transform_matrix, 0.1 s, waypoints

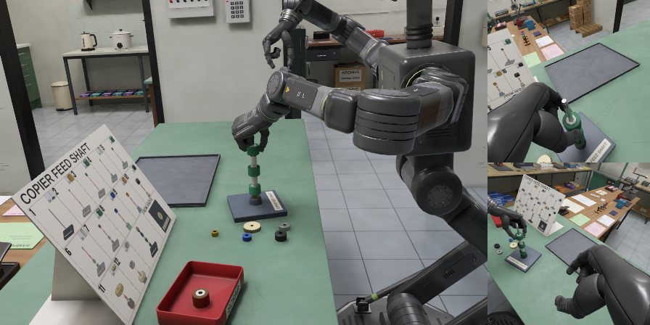R 377 -194 337, -17 39 -91, 92 40 0, 26, tips 15 18 124, 15 75 125, 6 44 74, -10 40 66, -21 39 59. L 452 131 175, -5 -42 -91, -99 13 0, 15, tips 16 -26 124, 15 -67 125, 7 -45 63, -10 -43 56, -22 -42 51. Base. Camera 364 1199 540, 10 -93 -35, -99 -8 -6
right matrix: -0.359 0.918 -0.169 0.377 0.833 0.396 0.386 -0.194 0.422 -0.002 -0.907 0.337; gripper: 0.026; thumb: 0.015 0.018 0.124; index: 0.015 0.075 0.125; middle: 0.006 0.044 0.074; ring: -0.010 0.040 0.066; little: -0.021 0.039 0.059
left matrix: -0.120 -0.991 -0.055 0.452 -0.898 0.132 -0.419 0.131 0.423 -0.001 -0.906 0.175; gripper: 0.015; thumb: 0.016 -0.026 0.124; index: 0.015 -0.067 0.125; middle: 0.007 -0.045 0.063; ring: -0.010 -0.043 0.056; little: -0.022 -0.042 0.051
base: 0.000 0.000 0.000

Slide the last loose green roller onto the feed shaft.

right matrix: -0.358 0.919 -0.165 0.377 0.834 0.394 0.387 -0.194 0.420 0.001 -0.907 0.337; thumb: 0.016 0.018 0.124; middle: 0.006 0.044 0.073; ring: -0.010 0.040 0.065; little: -0.021 0.040 0.059
left matrix: -0.121 -0.991 -0.052 0.451 -0.899 0.131 -0.418 0.132 0.421 -0.003 -0.907 0.171; gripper: 0.018; thumb: 0.016 -0.023 0.124; index: 0.015 -0.069 0.125; little: -0.021 -0.042 0.051
base: 0.000 -0.001 0.000
